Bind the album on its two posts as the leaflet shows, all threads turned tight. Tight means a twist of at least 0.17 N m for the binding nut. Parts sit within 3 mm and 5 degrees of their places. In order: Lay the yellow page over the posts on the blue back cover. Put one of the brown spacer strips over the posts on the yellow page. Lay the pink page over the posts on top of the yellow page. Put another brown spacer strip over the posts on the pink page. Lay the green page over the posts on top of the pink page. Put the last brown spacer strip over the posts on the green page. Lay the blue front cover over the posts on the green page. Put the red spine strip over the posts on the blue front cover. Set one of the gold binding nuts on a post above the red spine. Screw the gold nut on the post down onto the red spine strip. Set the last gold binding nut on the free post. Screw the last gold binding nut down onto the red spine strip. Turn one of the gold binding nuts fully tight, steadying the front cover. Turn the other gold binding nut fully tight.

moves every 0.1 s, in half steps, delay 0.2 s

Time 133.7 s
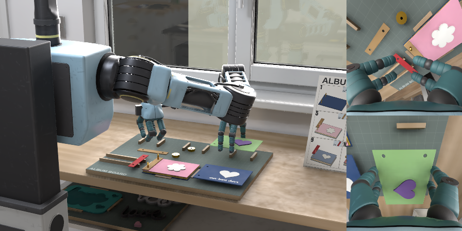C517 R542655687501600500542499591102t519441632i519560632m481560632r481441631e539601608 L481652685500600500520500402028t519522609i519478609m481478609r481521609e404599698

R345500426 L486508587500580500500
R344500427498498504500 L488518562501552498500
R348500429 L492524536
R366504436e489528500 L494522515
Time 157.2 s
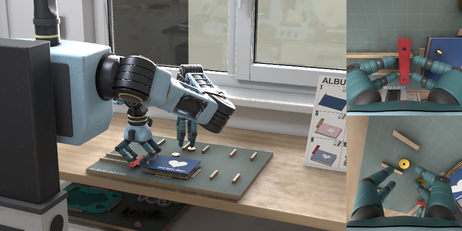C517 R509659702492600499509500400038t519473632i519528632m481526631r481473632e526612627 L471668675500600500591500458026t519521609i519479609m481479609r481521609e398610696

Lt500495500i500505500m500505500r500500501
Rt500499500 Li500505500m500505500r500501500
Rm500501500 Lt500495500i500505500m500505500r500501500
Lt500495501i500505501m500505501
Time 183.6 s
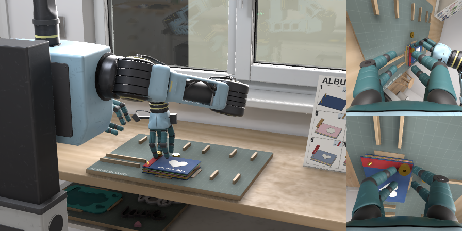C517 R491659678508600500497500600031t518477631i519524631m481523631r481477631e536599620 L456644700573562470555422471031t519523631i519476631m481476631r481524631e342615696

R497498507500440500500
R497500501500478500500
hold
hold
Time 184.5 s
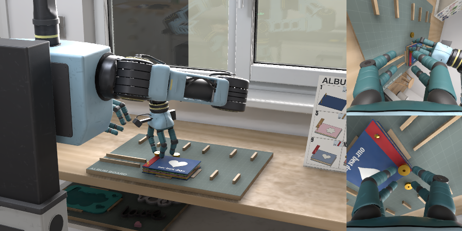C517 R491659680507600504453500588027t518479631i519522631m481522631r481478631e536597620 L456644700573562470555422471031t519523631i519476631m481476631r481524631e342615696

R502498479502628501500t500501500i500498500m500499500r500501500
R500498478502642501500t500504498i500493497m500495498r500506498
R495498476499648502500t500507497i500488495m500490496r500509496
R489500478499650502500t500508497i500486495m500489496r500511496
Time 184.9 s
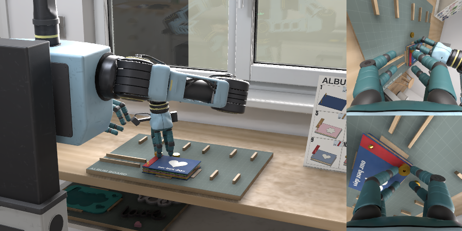C517 R491659678508600500500500600021t518481632i519519632m481518631r481483631e536599619 L456644700573562470555422471031t519523631i519476631m481476631r481524631e342615696

R487500479500650500500t500509497m500491497r500509497
R483498484500650500500
R479498487500650500500
R478498491500650500500r500501500
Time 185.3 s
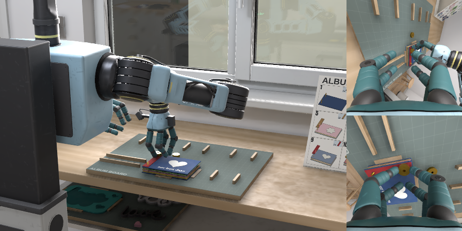C517 R490660674505600494574500567019t518482631i519517631m481508627r481493627e535602618 L456644700573562470555422471031t519523631i519476631m481476631r481524631e342615696

R478498495500650500500
R477498499500650500500
R479498504500650500500
R479498509502652501500
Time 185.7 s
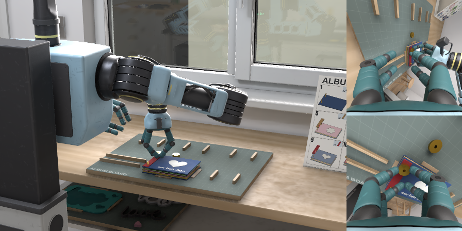C517 R486660673499600492598500480019t518483631i519518631m481507627r481493627e534606618 L456644700573562470555422471031t519523631i519476631m481476631r481524631e342615696

R484500513502652501500
R487500516502650501500
R491500518499650502500
R494498521499650502500
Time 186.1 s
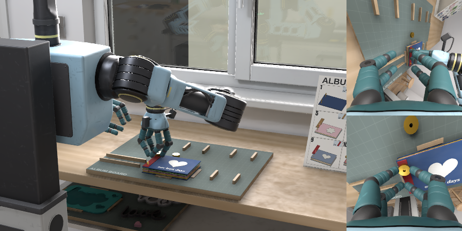C517 R483660675494600496559500419019t518483631i519518631m481507627r481493627e532610617 L456644700573562470555422471031t519523631i519476631m481476631r481524631e342615696

R498498521500650500500
R502498520500650500500
R508498518500650500500
R513498516502650501500
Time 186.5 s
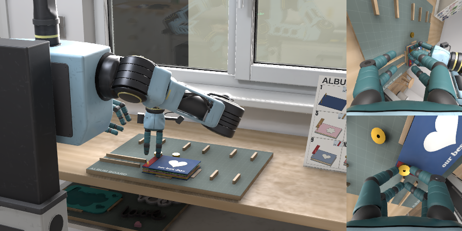C517 R483660679493600502469500405019t518483631i519518631m481507627r481493627e531613616 L456644700572562470555422471031t519523631i519476631m481476631r481524631e342615696

R516498513502650501500
R518498509500652500500
R520498504500652500500
R520500499500652500500
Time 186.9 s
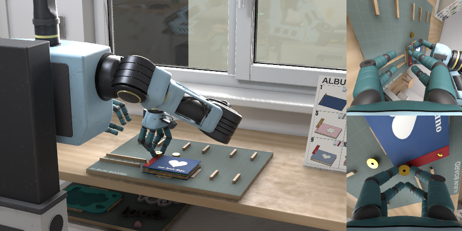C517 R485660682496600507413500450019t518483631i519518631m481507627r481493627e529617615 L456644700573562470555422471031t519523631i519476631m481476631r481524631e342615696

R521498496500650500500
R518498492500642500500
R514498493500604500500
hold
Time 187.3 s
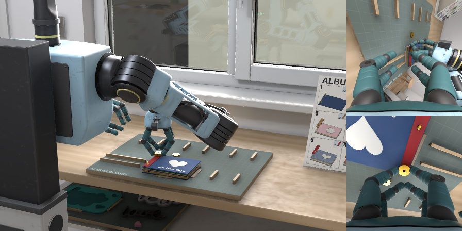C517 R489660682503600507409500541019t518483631i519518631m481507627r481493627e525622614 L456644700573562470555422471031t519523631i519476631m481476631r481524631e342615696

hold
hold
hold
hold
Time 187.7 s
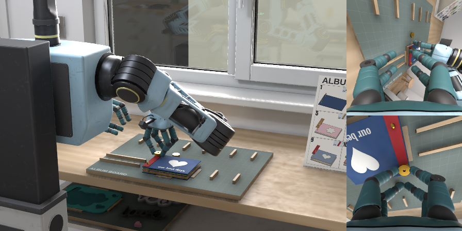C517 R490660681505600506422500562019t518483631i519518631m481507627r481493627e524623614 L456644700573562470555422471031t519523631i519476631m481476631r481524631e342615696

Rt500504499i500493498m500499500
R498496499500492500500t500499500i500501500m500499500r500499500
R493496501500454500500t500498500i500502500m500502500r500498500
R488498504500408500500t500496500i500504500m500504500r500495500
R481498503500374500500t500495500i500505500m500509502r500490502
R478500502501358498500i500504500m500511503r500488503
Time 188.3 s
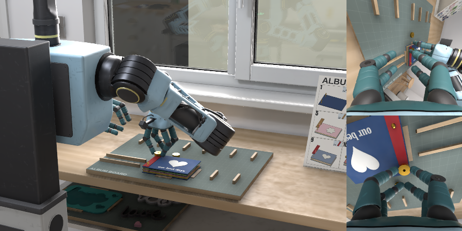C517 R489659682504600507415500553022t518481631i519519631m481508627r481492628e525622614 L456644700573562470555422471031t519523631i519476631m481476631r481524631e342615696

R477498497500352500500t500498500m500511503r500489503
R477498493500350500500m500508502
R481498488500350500500m500506501r500495501
R483500484500350500500
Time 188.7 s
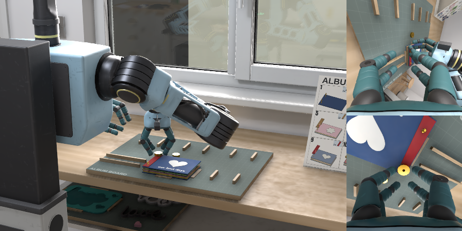C517 R485659682498600507406500467031t518477631i519524631m481520630r481480630e528617615 L456644700573562470555422471031t519523631i519476631m481476631r481524631e342615696

R486500481500350500500
R489500478500350500500
R492498477500350500500
R496498477500350500500
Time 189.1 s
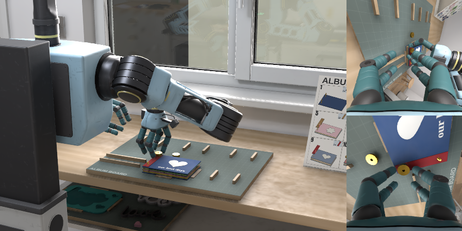C517 R483659680493600504452500412031t518477631i519524631m481523630r481477631e531613616 L456644700573562470555422471031t519523631i519476631m481476631r481524631e342615696

R503500477500350500500
R507500477500350500500
R513498479500350500500
R514498482500350500500
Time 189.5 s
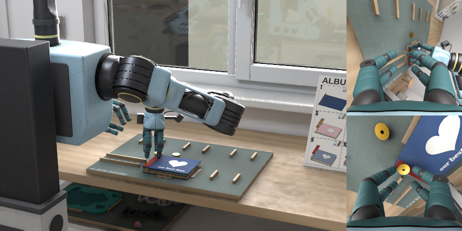C517 R483659676493600497543500410031t518477631i519524631m481523630r481477631e532609617 L456644700573562470555422471031t519523631i519476631m481476631r481524631e342615696

R519498486500350500500
R519498491500350500500
R522500494500350500500
R522500498501348498500
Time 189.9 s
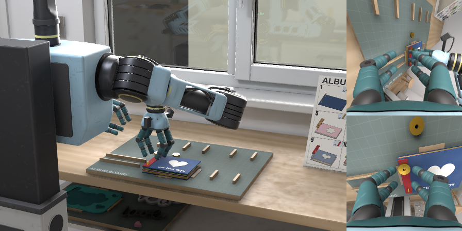C517 R485659673498600493596500472031t518477631i519524631m481523630r481477631e534606617 L456644700573562470555422471031t519523631i519476631m481476631r481524631e342615696

R522500505501348498500
R519498508501350498500
R516498513500350500500
R514498514498350499500
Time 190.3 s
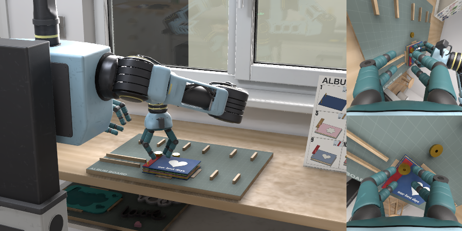C517 R489659674504600494585500553031t518477631i519524631m481523630r481477631e535602618 L456644700573562470555422471031t519523631i519476631m481476631r481524631e342615696

R509498519500350500500
R505498519501350498500
R501500520501350498500
R497498518501358498500
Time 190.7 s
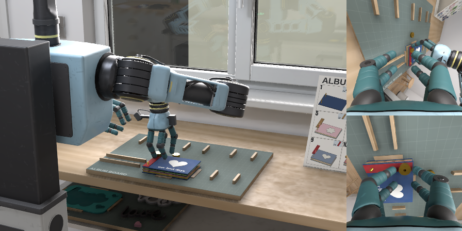C517 R491659677507600499517500598031t518477631i519524631m481523630r481477631e536599619 L456644700573562470555422471031t519523631i519476631m481476631r481524631e342615696

R497500514500396500500
R497498507500442500500
hold
hold
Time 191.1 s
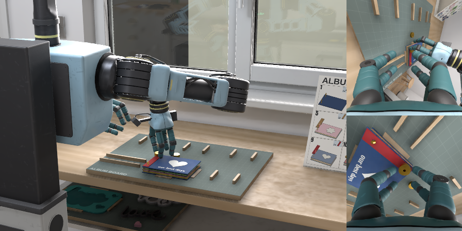C517 R491659680507600504457500590031t518477631i519524631m481523630r481477631e536597620 L456644700573562470555422471031t519523631i519476631m481476631r481524631e342615696

hold
R499498497500500500500
hold
Rt500505500i500495500m500496501r500504500
R500500500
R502502496500526500500i500495500r500504500
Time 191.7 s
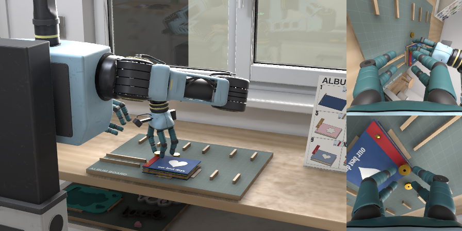C517 R491659680507600504452500588027t518479631i519522631m481522631r481478631e536597620 L456644700573562470555422471031t519523631i519476631m481476631r481524631e342615696

R502502490500570500500t500505500i500495500m500495500r500504500
R503500482500612500500t501500500i500499499m500498499r500501500
R500500478500636500500t500503499i500494498m500494498r500505499
R496498477500646500500t500506498i500489496m500490496r500509497
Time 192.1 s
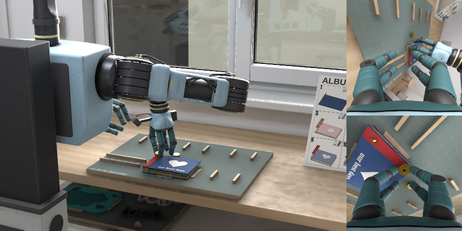C517 R491660679508600502480500598021t518482631i519519631m481518631r481482631e536598620 L456644700573562470555422471031t519523631i519476631m481476631r481524631e342615696

R492500477500650500500t500509497i500486495m500488496r500511496
R489498478500650500500t500508497
R484498481500650500500t500509497i500486495m500494498r500506498
R480498485500650500500
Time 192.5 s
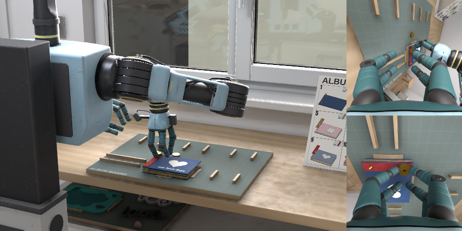C517 R490660675506600495558500581019t518483631i519518631m481508627r481491628e535601619 L456644700573562470555422471031t519523631i519476631m481476631r481524631e342615696

R479498489500650500500
R477500493500650500500
R477498497500650500500
R477498504502650501500
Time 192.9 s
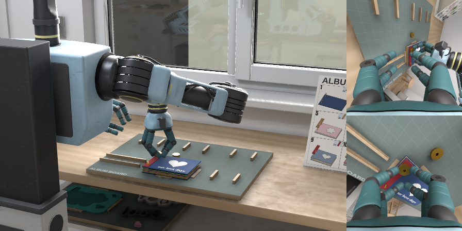C517 R487660673501600492599500511019t518483631i519518631m481506627r481492627e534605618 L456644700573562470555422471031t519523631i519476631m481476631r481524631e342615696

R480498507502652501500
R482498512502652501500
R485498515500652500500
R489498517500650500500
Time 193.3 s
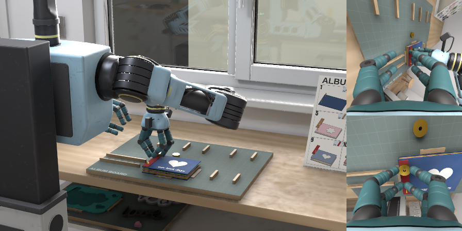C517 R484660675495600494574500433019t518483631i519518631m481506627r481493627e533608617 L456644700573562470555422471031t519523631i519476631m481476631r481524631e342615696

R492500519500650500500
R496500520500650500500
R501498520500650500500
R505498519502650501500
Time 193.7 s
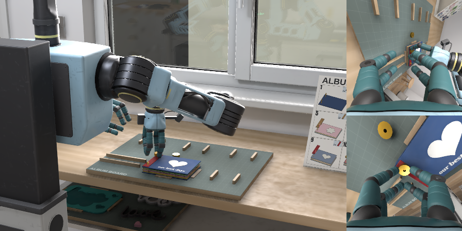C517 R482660678492600500489500401019t518483631i519518631m481506627r481493627e531612617 L456644700573562470555422471031t519523631i519476631m481476631r481524631e342615696

R510498517502650501500
R513498516502650501500
R517498511500650500500
R519498508500650500500
